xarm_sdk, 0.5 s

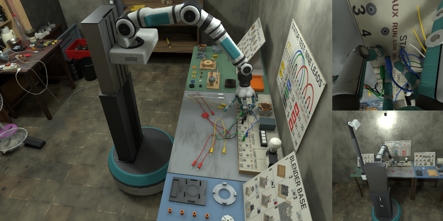R 726 -95 52, 11 -21 -97, 53 -82 24, 36, tips 0 -26 148, 111 -36 131, 13 20 147, -14 24 148, -109 -36 132. Base. Camera 557 -1238 1017, -19 73 -66, 98 20 -7
arm.set_servo_cartesian([725.6, -95.1, 52.5, 166.3, 0.9, 32.6])
arm.set_gripper_position(193)
arm.move_thumb(0.0, -25.7, 147.9)
arm.move_index(111.2, -36.1, 130.7)
arm.move_middle(13.4, 20.1, 147.0)
arm.move_ring(-14.2, 24.1, 148.2)
arm.move_little(-109.4, -35.5, 132.3)
base.move(0.0, 0.0, 0.0)

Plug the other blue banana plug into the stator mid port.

arm.set_servo_cartesian([728.5, -101.1, 68.0, 179.3, 0.1, 32.8])
arm.set_gripper_position(165)
arm.move_thumb(0.0, -23.6, 146.6)
arm.move_index(113.2, -37.2, 128.7)
arm.move_middle(13.8, 20.2, 146.7)
arm.move_ring(-13.2, 19.1, 147.1)
arm.move_little(-112.5, -36.4, 129.1)
